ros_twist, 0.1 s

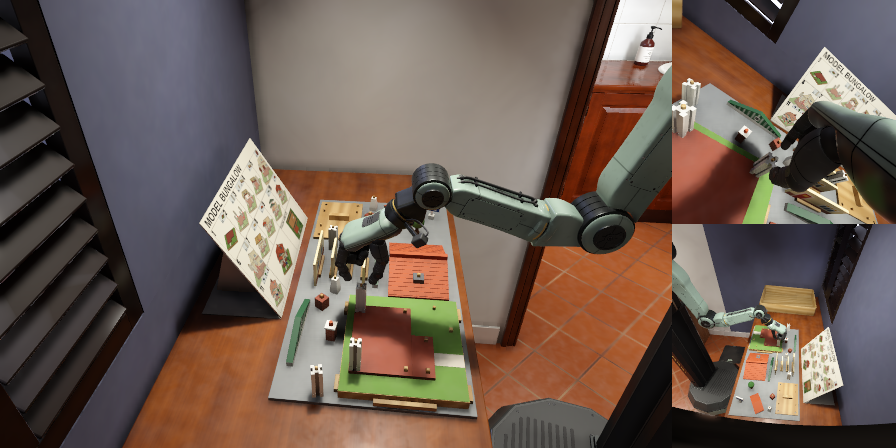R 628 162 133, 3 -1 -100, 99 15 3, 20, tips 19 28 149, 20 83 150, 8 52 89, -13 48 79. Base. Camera 419 915 809, 27 -78 -57, -95 -32 -1

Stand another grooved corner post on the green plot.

twist: {linear: {x: 0.101, y: -0.174, z: 0.028}, angular: {x: 0.04, y: -0.01, z: -0.09}}
gripper: {position: 0.020}
thumb: {thumb_x: 0.000, thumb_y: 0.000, thumb_z: 0.000}
index: {index_x: 0.000, index_y: 0.000, index_z: 0.000}
middle: {middle_x: 0.000, middle_y: 0.000, middle_z: 0.000}
ring: {ring_x: 0.000, ring_y: 0.000, ring_z: 0.000}
cmd_vel: {linear: {x: 0.000, y: 0.000}, angular: {z: 0.00}}
